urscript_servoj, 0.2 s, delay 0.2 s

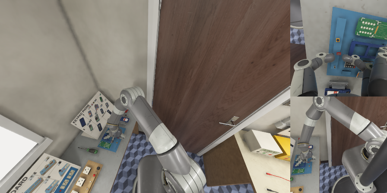R joints -31 64 20 98 -52 27 -3, 420 405 30, 0 5 -100, 20 98 5, 19, tips 0 -23 158, 30 121 160, 0 20 160, -30 122 159. Torso joints 909. Base. Camera 21 153 1000, 70 -3 -71, -5 -100 0
servoj([-0.5449, 1.1239, 0.3502, 1.7138, -0.9047, 0.4687, -0.0568])
rq_move(223)
set_thumb([0.000, -0.023, 0.158])
set_index([0.030, 0.121, 0.160])
set_middle([0.000, 0.020, 0.160])
set_ring([-0.030, 0.122, 0.159])
set_torso([0.909])
set_base([0.000, 0.000, 0.0000])

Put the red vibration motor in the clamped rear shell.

servoj([-0.5537, 1.1469, 0.3426, 1.6934, -0.9065, 0.4613, -0.0521])
set_index([0.030, 0.125, 0.157])
set_ring([-0.030, 0.125, 0.156])
set_base([0.000, 0.000, -0.0001])
